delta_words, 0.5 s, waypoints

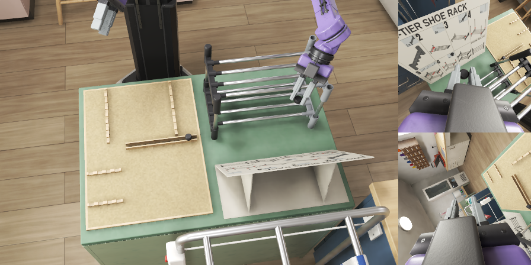R -276 944 848, -32 42 -85, 29 90 33, 32. L 301 1062 687, -35 77 -54, -84 0 54, 22. Base. Camera 1357, 1 88 47, 100 -1 0

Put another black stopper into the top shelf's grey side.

R right 0 L right 111 up 5 away 67 tipnear 8 ccw 24 tipleft 3 close 22 B500500499
